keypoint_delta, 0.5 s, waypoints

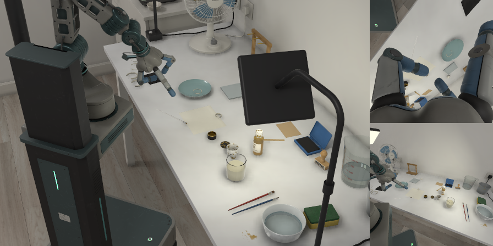R -116 1057 1751, 36 90 26, 83 -43 35, 24, tips 0 -20 127, 124 0 139, 0 23 127, -124 0 139. Camera 1213, -1 59 81, 100 2 0

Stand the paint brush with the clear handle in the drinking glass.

R517567514457509467447533470t500503498i496500503m500495497r504500503
